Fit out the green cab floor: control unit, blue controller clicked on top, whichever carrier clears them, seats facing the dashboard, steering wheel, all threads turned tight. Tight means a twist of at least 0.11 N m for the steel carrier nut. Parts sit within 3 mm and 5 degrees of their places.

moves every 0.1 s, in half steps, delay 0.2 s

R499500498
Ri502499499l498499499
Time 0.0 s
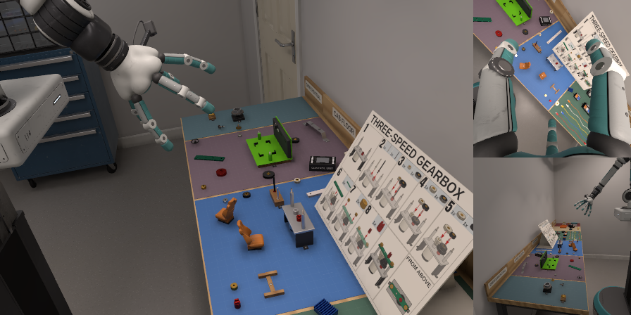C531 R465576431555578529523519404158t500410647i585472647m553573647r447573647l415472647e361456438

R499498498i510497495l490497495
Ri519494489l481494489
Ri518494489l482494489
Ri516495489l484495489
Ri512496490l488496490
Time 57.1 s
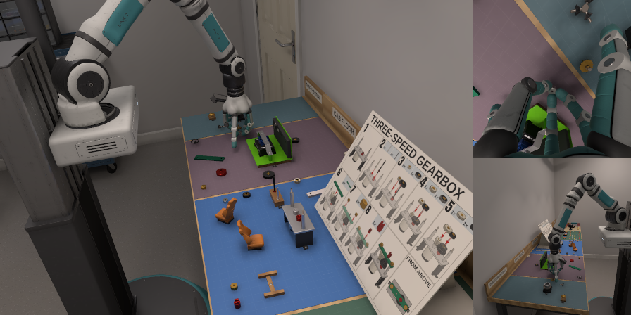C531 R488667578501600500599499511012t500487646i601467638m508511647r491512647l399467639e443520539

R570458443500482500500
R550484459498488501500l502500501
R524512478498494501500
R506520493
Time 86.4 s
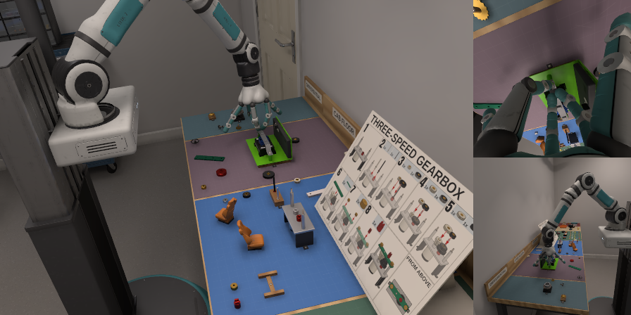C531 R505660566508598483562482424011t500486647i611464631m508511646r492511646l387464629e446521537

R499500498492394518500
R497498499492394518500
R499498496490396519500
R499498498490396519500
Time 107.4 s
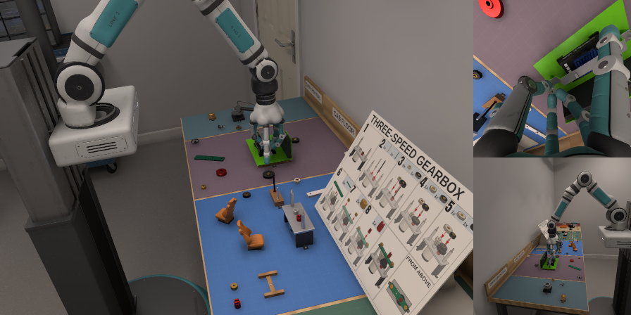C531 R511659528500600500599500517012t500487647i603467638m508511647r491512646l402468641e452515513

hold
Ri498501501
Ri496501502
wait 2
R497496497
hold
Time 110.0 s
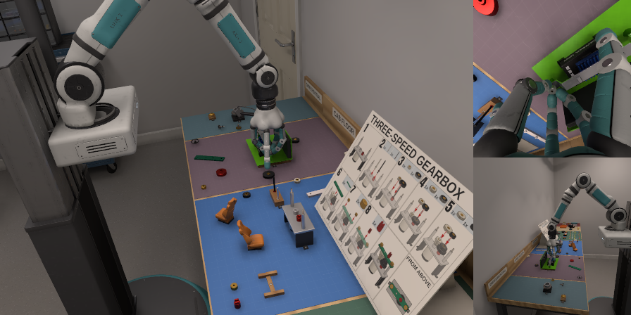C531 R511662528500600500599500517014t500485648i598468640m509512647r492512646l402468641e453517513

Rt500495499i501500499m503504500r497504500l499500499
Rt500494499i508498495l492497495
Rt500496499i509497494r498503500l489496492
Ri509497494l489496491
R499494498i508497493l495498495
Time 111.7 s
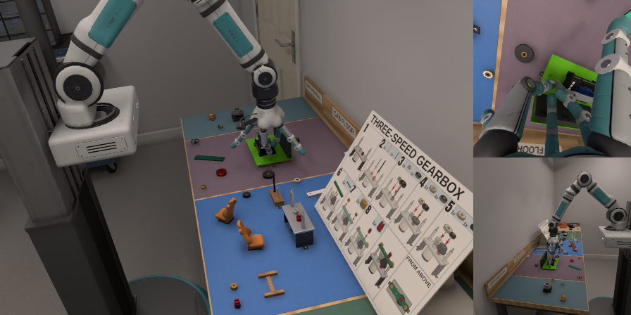C531 R511658528501599512519488597006t500490644i609465633m507508645r493509645l389464631e451514508

R499502496508416486500t500498501i503499498m501502501r500501501l496499496
R497504497508422486500t500497503i504499496m500502502
R497512499505450490500t500499503m499500502r501500502
R497518499501490497500i503499497r503498501
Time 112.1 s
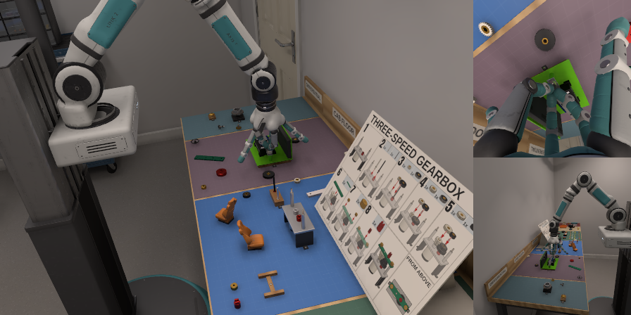C531 R511659528501598517457485589005t500490644i609465633m507508645r493509645l392465634e452514507

R497512499501542508500t500501500m497496500r503496500
R497508499502584516500t500499500m500500499r504495500
R496510501502602521500t500504498i499500501m497496497r503496497
R496510501502606521500t500507497i496501504m496496497r504496496l497499498
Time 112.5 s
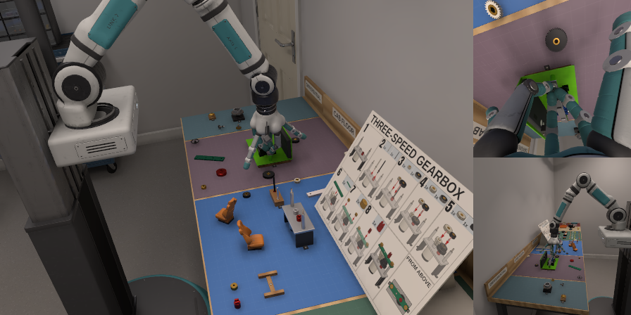C531 R511661528502598519472482594007t500488647i613464629m507509647r493508648l392465634e453515507

R496508500502608521500i494502505r503497496l499499499
R496506500502608521500m496497498r502498498
R496506501502608523500t500508496i497501502l501500501
R497506503502608523500i497501502
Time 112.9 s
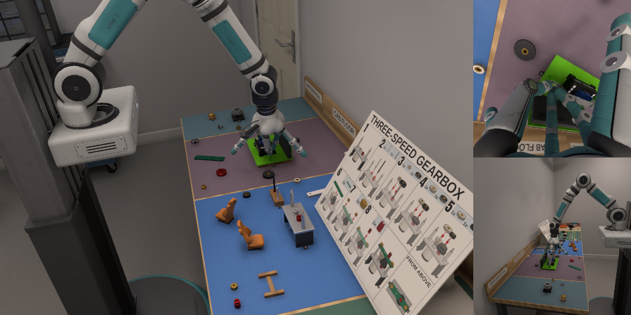C531 R511661527502598519541482590007t500488647i609465633m507509647r494507646l391464632e453515507

R497506503502608521500
R497506503502608521500
R499506503502608521500
R499508503502608521500
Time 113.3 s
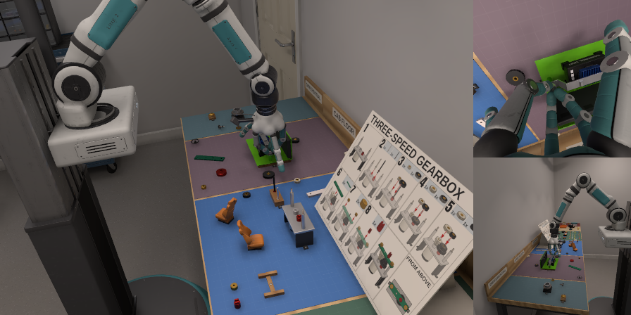C531 R511661527502598519597494524007t500488647i605466635m506509646r493508647l392464633e453515507

R499508503502604521500t500506497i499500501m499499499
R497500503501572514500t500499500m501500500r501499499
R497492503t500497502i501500500m501501501r499500500
R496490501500474496500t500496502i500500499m501502501r499500500
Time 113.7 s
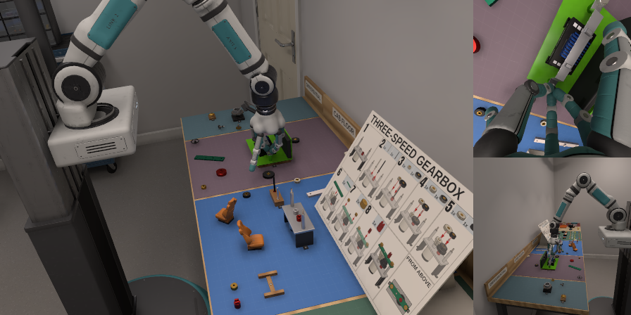C531 R511661527502598519591506460003t500492645i605466636m505507645r493508647l392464633e453515507

R496492500499426487500m501502501r500501500
R497496499499404481500t500497500m501502500r499501500
R499498498498396479500i504499497r499502500l498500498
R499498498498394479500i506498496m501502501r500502500l497499497
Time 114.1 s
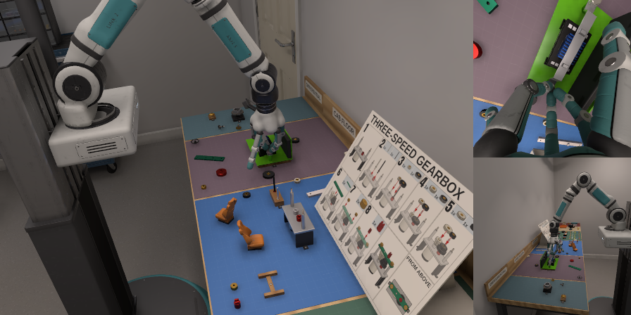C531 R511659528501598519600499497008t500488647i604466635m507508646r492509647l392464633e452514507

R499498498498394479500i506498496m501502501l496499497
R497500499499394481500i505498497
R497500499499394481500
R499498498498394479500l498499498
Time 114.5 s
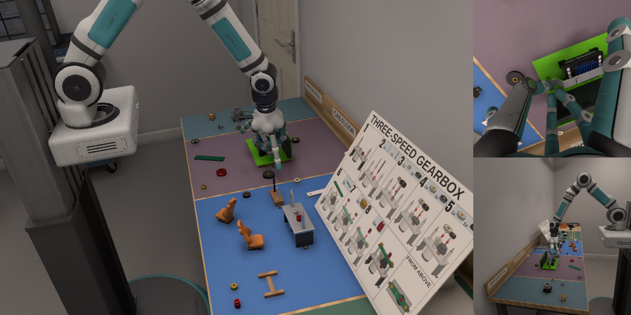C531 R511660528501598519571486569011t500486647i611464631m508510647r492511647l390464631e452514507

R499498496498394479500
R497498497498394479500i501500499l499500499
R497498499498396479500
R499498498498396479500i502499498
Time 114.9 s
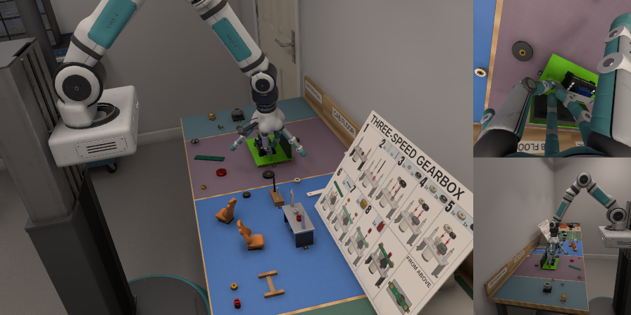C531 R511660528501598519509481598011t500486647i611464631m508511647r492511647l388463629e452514507

R499504498501418485500t500504500i502499498m498497500r503497500
R499514498502460493500t500505500m497496500r504495500
R497514499501512502500t500505500
R496510500501564513500t500499500m499499499r505494501
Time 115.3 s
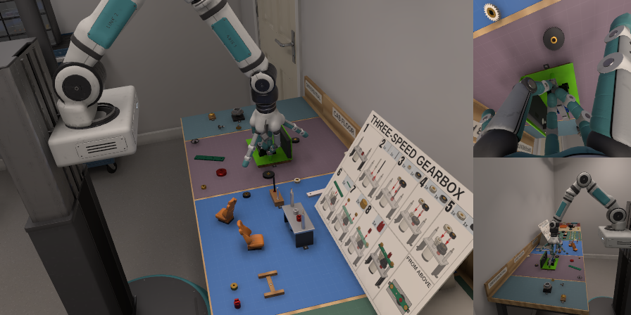C531 R511661528501598519444485582008t500489647i612463630m507510647r493510648l387464629e453515507

R496510501501596519500t500505497i499500501m496494496r504494496l501500501
R496510501502608521500t500506496i498501502r504495495l504501504
R496510500502608521500i497501503m496496497l506502505
R494510500502608523500i497501503m496498498r504497496
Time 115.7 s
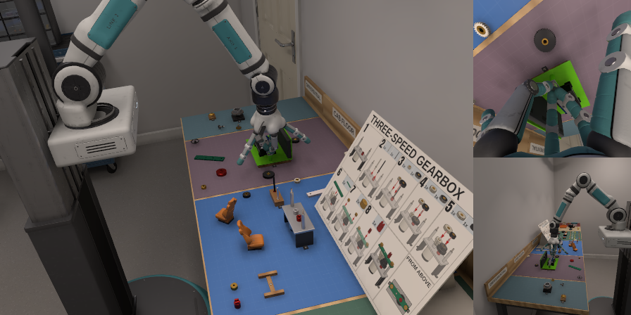C531 R512661528502598519491481598006t500488647i613463629m507508647r494507649l388464629e453515507

R494508502502608523500i497501503r502498498l502501502
R494508502502608523500m496496497r502497498l503501502
R495508504502608521500t500504498i498501502r503497498l504501503
R497510503502608521500t500505497i498501502m495495496r504496497l503501502
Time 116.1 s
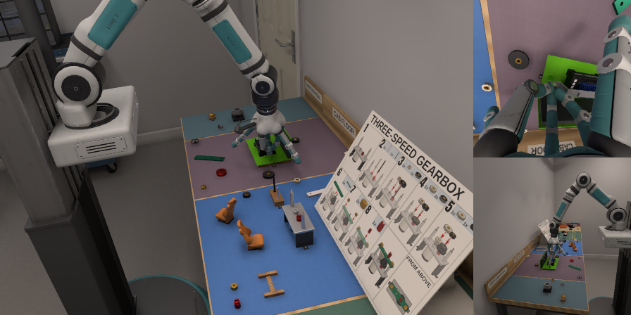C531 R511661527502598519566485574002t500492645i609464633m507508646r495506646l392465634e453515506

R497510503502608521500t500506497i498501502l504501503
R495510504502610523500t500508496i498501502m494495496r505495497l504501503
R495508504502610523500t500509495i498501502r505495496l505502503
R495510504503592518500i497501502m493494496l504501503
